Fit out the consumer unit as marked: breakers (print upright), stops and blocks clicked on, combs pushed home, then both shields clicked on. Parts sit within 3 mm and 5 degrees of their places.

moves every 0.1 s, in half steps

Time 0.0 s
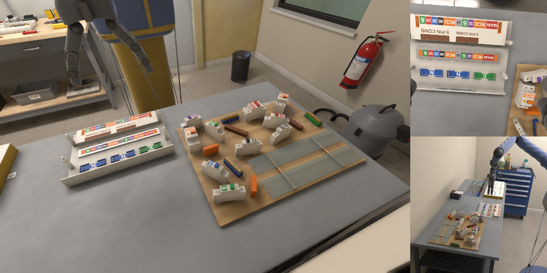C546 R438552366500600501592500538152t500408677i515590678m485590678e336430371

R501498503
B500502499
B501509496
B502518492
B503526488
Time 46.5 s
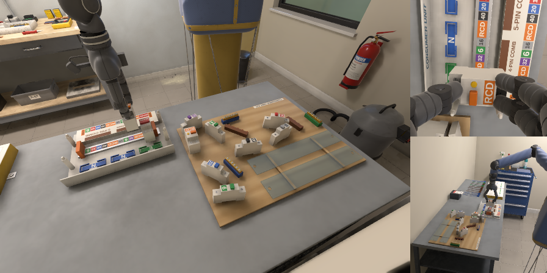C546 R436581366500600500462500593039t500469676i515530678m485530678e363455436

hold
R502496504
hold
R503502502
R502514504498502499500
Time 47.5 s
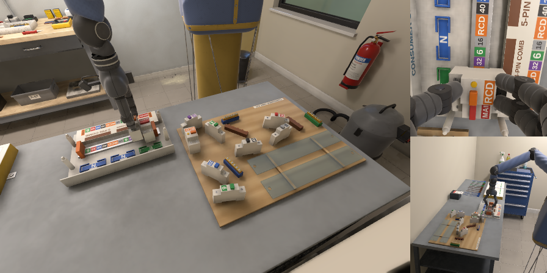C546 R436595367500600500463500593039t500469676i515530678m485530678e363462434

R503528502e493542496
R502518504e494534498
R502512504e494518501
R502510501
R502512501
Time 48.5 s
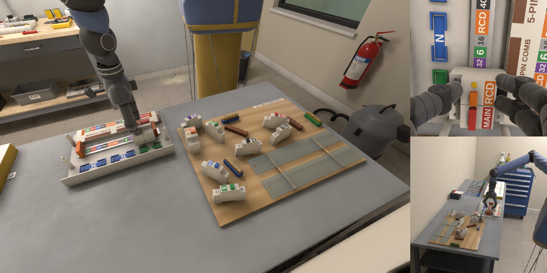C546 R437600367500600500463500593038t500469675i515530677m485530677e363468432

hold
R501508503t500514496i500488497m500488497
R501498503t500499500i500499500m500499500
R501498503t500498500i500501500m500501500
R501498503t500497500i500502500m500502500
Rt500497500i500503500m500503500
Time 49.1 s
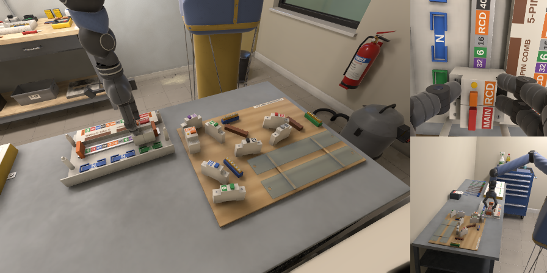C546 R437600367500600500463500593043t500466676i515532678m485532677e363468433

Rt500493500i500508500m500507500
Ri500509500m500509500
R502494504t500495501i500510501m500509501
R502480504i500508501m500507501
R503462502500502500500i500502501m500502501
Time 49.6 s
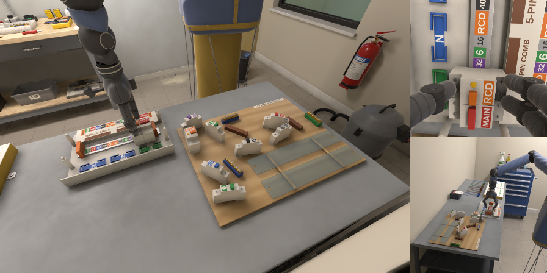C546 R437599368500600500463501593060t500459676i515542678m485542678e362468433

R515442506500508500500t500499500i500498500m500499500
R535434509500520500500m500498500e508472498
R566450516500540500500m500498500e526478479
R595472521500558500500e541490460
R605488523503568499500e551504450
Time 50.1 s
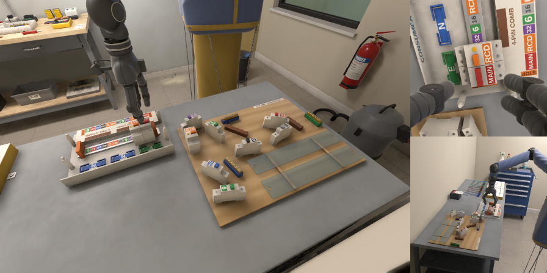C546 R450586370501600499491501600060t500458676i515541678m485541678e367462430

R604496522503572499500e551508450
R601498522500574500500e552510451
R600498524500572500500e558512450
R591502523500560500500e555514455
R579508519500544500500e547514462
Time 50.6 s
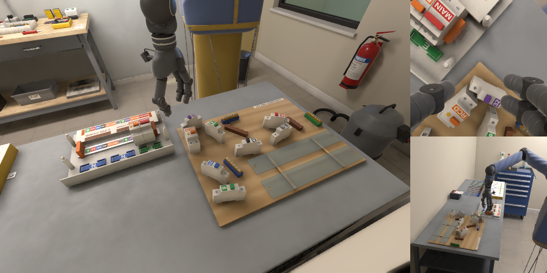C546 R476586376499600500552501585060t500458676i515541678m485540678e383463416

R554516513501530498500
R530520506501518498500
R511514505500508500500
hold
hold
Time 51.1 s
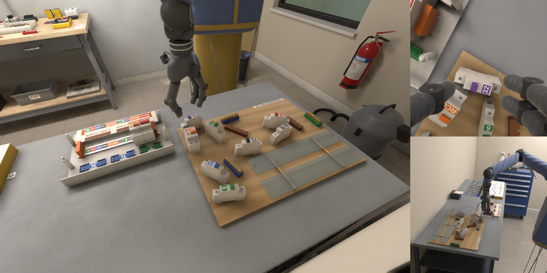C546 R483590377499600500565500576060t500458676i515541678m485540678e389466411

hold
R503510499t500503500i500497500m500497500
R503522499t500514498i500489498m500489498
R503532499498502499500t500504499i500497499m500497499
R504532501t500515496i500487497m500487497
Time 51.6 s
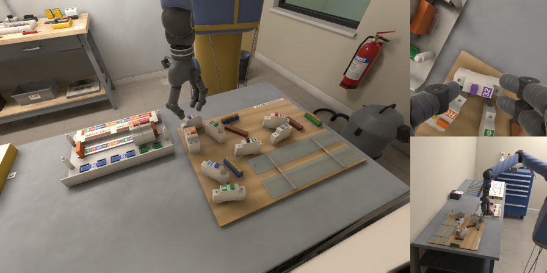C546 R484594377500600500565500576045t500467675i515534677m485534677e389469411

R502528504t500495501i500502501m500502501
R502518501
R502508501t500491503m500506502
hold
hold
Rt500504500i500496500m500496500
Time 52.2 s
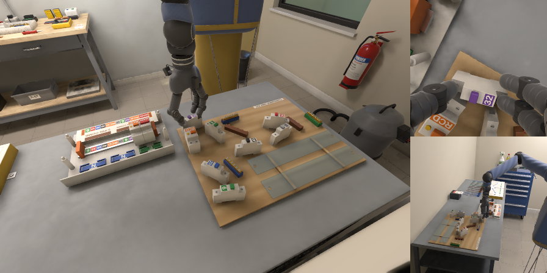C546 R484599377500600500566500576052t500462677i515535678m485536678e390472410

Rt500512500i500489500m500489500
Rt500509498i500494499m500493499
Rt500503500i500498500m500497500
Rt500504499i500498500m500496499
Rt500517495i500488497m500486496
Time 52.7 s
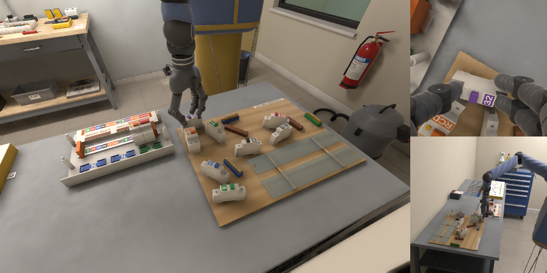C546 R484599377500600499566500576040t500468677i515529678m485531678e390472410

Rt500530489i500478493m500476492
Rt500534485i500475491m500470490
Rt500530487i500484494m500469489
Rt500525489i500494498m500469490
Rt500519493i500503502m500471492
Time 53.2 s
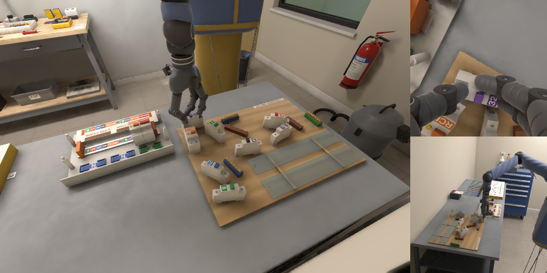C546 R484599377500600500566500576021t500476675i515504670m485535679e389472410

Rt500515495i500507504m500474493
Rt500513496i500508504m500476494
R502496504t500510497i500508503m500479495
R502482504t500509497i500506502m500480495e498486503
R502464501t500509497i500505501m500481495
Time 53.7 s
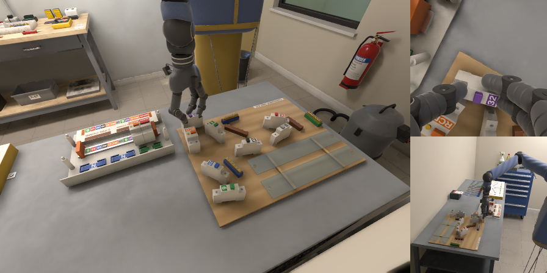C546 R484598377500600500566500576027t500474676i515514674m485534679e389471410

R502438501i500503501m500480495
R499420502500498500500t500510497i500501500m500478494e494444515
R486408500502490501500t500512497i500499500m500477494e486430524
R468404493502478501500t500513496i500498499e474432535
R436434484502460501500e457448546
